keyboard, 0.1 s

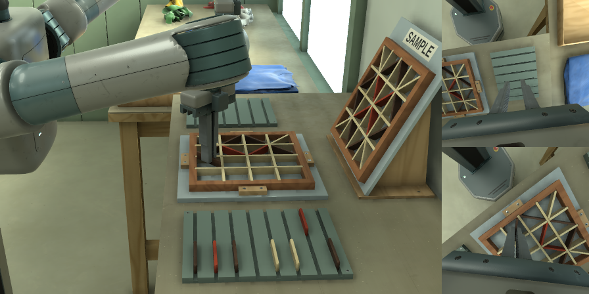R -25 567 1138, 0 100 0, 67 0 74, 5. L 9 446 1500, 0 100 0, -4 0 100, 30. Camera 602, 0 43 90, 100 0 0

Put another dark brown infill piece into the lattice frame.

R> f4 x5
